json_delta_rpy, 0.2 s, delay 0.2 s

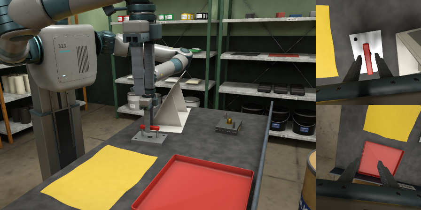R 745 -193 406, 0 0 -100, -33 94 0, 60. L 406 199 68, 0 0 -100, -36 93 0, 42. Base. Camera 1184 -670 563, -61 73 -31, 77 63 -2

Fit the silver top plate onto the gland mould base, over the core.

{"left": {"position": {"x": -0.1, "y": 0.6, "z": 0.0}, "rotation": {"roll": 0.0, "pitch": 0.1, "yaw": 0.0}, "grip": 0.02}}
